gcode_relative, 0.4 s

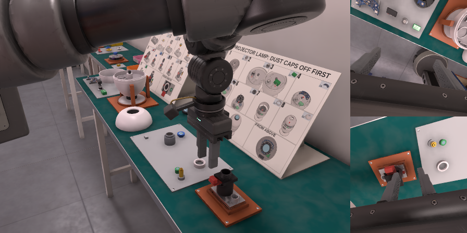R 459 -310 922, 1 0 -100, 21 98 0, 37. L 528 481 1054, 0 0 -100, 0 -100 0, 110. Camera 47 -710 1315, 56 70 -45, 77 -63 -2

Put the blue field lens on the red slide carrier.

T1 G91 G1 X47.4 Y93.7 Z-6.9 A-0.1 B0.2 C0.3 S36.7
